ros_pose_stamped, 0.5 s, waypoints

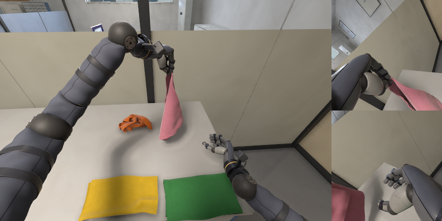R 536 -198 951, 71 66 -24, 68 -74 -1, 42, tips 15 19 124, 21 75 125, 4 75 125, -12 76 122, -27 77 110. L 644 -14 1232, 29 -25 -92, -70 60 -38, 0, tips 17 -45 123, 16 -57 125, 4 -54 123, -12 -51 122, -28 -53 109. Base. Head 0 38. Camera 137 0 1437, 79 0 -62, 0 -100 0
right_pose: {position: {x: 0.5360, y: -0.1978, z: 0.9511}, orientation: {x: -0.735, y: -0.285, z: -0.572, w: 0.226}}
right_gripper: {position: 0.0418}
right_thumb: {thumb_x: 0.0147, thumb_y: 0.0186, thumb_z: 0.1243}
right_index: {index_x: 0.0211, index_y: 0.0754, index_z: 0.1252}
right_middle: {middle_x: 0.0040, middle_y: 0.0755, middle_z: 0.1251}
right_ring: {ring_x: -0.0125, ring_y: 0.0760, ring_z: 0.1217}
right_little: {little_x: -0.0275, little_y: 0.0772, little_z: 0.1096}
left_pose: {position: {x: 0.6441, y: -0.0137, z: 1.2322}, orientation: {x: -0.409, y: 0.892, z: -0.176, w: 0.080}}
left_gripper: {position: 0.0000}
left_thumb: {thumb_x: 0.0171, thumb_y: -0.0446, thumb_z: 0.1225}
left_index: {index_x: 0.0162, index_y: -0.0570, index_z: 0.1255}
left_middle: {middle_x: 0.0043, middle_y: -0.0536, middle_z: 0.1233}
left_ring: {ring_x: -0.0124, ring_y: -0.0509, ring_z: 0.1218}
left_little: {little_x: -0.0280, little_y: -0.0526, little_z: 0.1095}
base: {forward: 0.0000, left: 0.0000, turn_left: 0.000}
head: {pan: 0.001, tilt: 0.662}

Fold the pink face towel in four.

right_pose: {position: {x: 0.5415, y: -0.2030, z: 0.9503}, orientation: {x: -0.723, y: -0.315, z: -0.562, w: 0.250}}
right_gripper: {position: 0.0421}
right_thumb: {thumb_x: 0.0149, thumb_y: 0.0183, thumb_z: 0.1243}
right_index: {index_x: 0.0211, index_y: 0.0757, index_z: 0.1251}
right_middle: {middle_x: 0.0040, middle_y: 0.0755, middle_z: 0.1250}
right_little: {little_x: -0.0274, little_y: 0.0774, little_z: 0.1096}
left_pose: {position: {x: 0.6409, y: -0.0087, z: 1.2313}, orientation: {x: -0.307, y: 0.933, z: -0.178, w: 0.056}}
left_thumb: {thumb_x: 0.0193, thumb_y: -0.0702, thumb_z: 0.1088}
left_index: {index_x: 0.0194, index_y: -0.0375, index_z: 0.1175}
left_middle: {middle_x: 0.0043, middle_y: -0.0490, middle_z: 0.1211}
left_ring: {ring_x: -0.0124, ring_y: -0.0508, ring_z: 0.1218}
head: {pan: 0.001, tilt: 0.665}
